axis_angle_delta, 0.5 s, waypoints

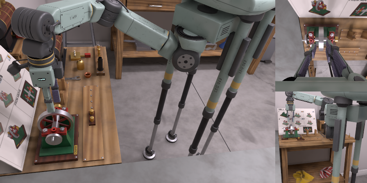R 775 -80 176, -1 0 -100, -54 -84 1, 30. Base. Camera 955 425 666, -56 -51 -65, -73 68 9

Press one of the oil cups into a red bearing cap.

position: -2.7 0.3 1.0; rotation: 0.00 0.00 -1.00 14.7; gripper: 2.7
base: 0.0 0.0 0.0
